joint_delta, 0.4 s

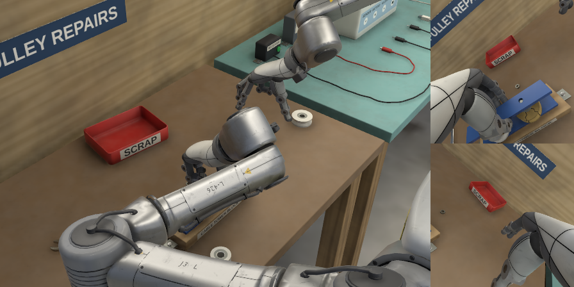R joints 115 77 -122 111 -103 36 -125, 597 -268 130, 0 0 -100, 99 17 0, 104, tips 9 -10 133, 26 112 135, 7 113 135, -11 43 71. L joints 73 33 -75 126 42 -100 102, 559 -18 83, 0 0 -100, -100 0 0, 27, tips 15 -29 134, 25 -73 135, 7 -73 135, -11 -45 63. Torso joints 669. Base. Camera 6 628 861, 50 -61 -61, -77 -64 1

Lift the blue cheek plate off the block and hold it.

Rt500500500i499500501m500500500r500500500 L504502506503508496499485t501486496i499506498m500506498r500497497
